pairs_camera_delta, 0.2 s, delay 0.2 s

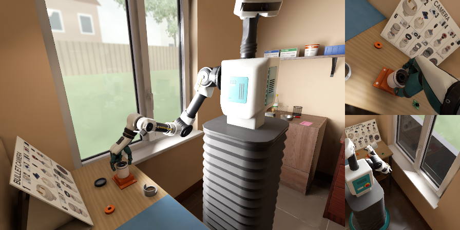R -240 240 779, 4 96 28, -78 21 -59, 40, tips 15 9 124, 15 85 125, 7 44 74, -10 40 66, -21 39 59. Base. Camera 520, -5 -96 -28

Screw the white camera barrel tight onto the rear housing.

position x=+0 y=+0 z=+0 grip=-7 thumb thumb_x=+0 thumb_y=+4 thumb_z=+0 index index_x=+0 index_y=-6 index_z=+0 middle middle_x=+0 middle_y=+0 middle_z=-1 ring ring_x=+0 ring_y=+0 ring_z=-1 little little_x=+0 little_y=+0 little_z=+0 | base forward=+0 left=+0 turn_left=+0.0
